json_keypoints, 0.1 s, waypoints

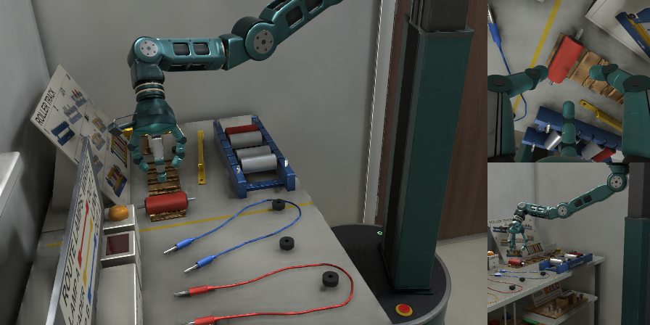R 546 362 114, 0 0 -100, 27 -96 0, 61, tips 0 -39 153, 34 19 153, -33 19 153. Base. Camera 277 1278 603, 8 -88 -46, -100 -7 -5
{"arm": {"points": [546.0, 362.1, 234.3, 535.2, 401.2, 114.4, 557.2, 323.5, 114.3], "thumb": [0.0, -38.8, 153.1], "index": [33.7, 19.5, 152.9], "middle": [-33.3, 19.2, 152.6]}, "base": [0.0, 0.0, 0.000]}

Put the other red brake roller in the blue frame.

{"arm": {"points": [545.3, 361.5, 205.6, 534.6, 400.3, 85.7, 556.4, 323.2, 85.6], "thumb": [0.0, -39.6, 153.2], "index": [34.1, 19.1, 152.9], "middle": [-33.0, 19.2, 152.6]}}
